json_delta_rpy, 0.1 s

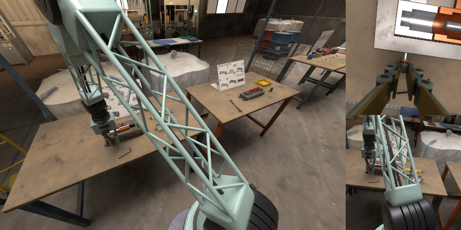R 679 318 60, -2 0 -100, 1 -100 0, 14. Base. Camera 56 174 775, 67 -32 -67, -43 -90 0

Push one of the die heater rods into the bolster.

{"arm": {"position": {"x": 5.6, "y": 0.0, "z": 0.0}, "grip": 0.00}}
